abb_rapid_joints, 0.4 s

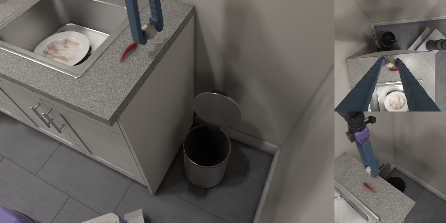R joints 42 37 92 0 50 -75, 578 -499 1004, 0 0 -100, -54 84 0, 53. Torso joints 210. Camera -111 -397 1525, 56 -10 -82, -29 -95 -8
MoveAbsJ [42.3,37.1,92.5,0.0,50.4,-75.0], vmax, fine, tool0;
g_MoveTo 52.8;
Set_torso [210.0];

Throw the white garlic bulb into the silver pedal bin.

MoveAbsJ [42.4,37.0,91.9,0.0,51.3,-75.1], vmax, fine, tool0;
g_MoveTo 45.2;
